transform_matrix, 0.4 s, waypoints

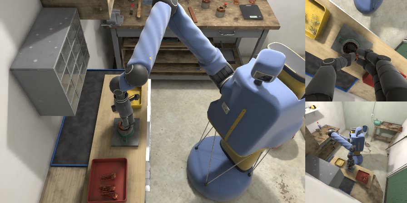R 734 -127 170, -1 0 -100, -6 100 0, 0, tips 0 -11 176, 15 11 178, -15 11 177. Camera 893 500 1143, -27 -55 -79, -90 44 0
matrix: -0.998 -0.064 -0.007 0.734 -0.064 0.998 -0.003 -0.127 0.007 -0.003 -1.000 0.170; gripper: 0.000; thumb: 0.000 -0.011 0.176; index: 0.015 0.011 0.178; middle: -0.015 0.011 0.177

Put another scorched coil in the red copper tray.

matrix: -0.987 0.057 0.148 0.764 0.047 0.996 -0.074 -0.092 -0.152 -0.066 -0.986 0.233; thumb: 0.000 0.016 0.160; index: 0.015 -0.012 0.166; middle: -0.015 -0.012 0.167
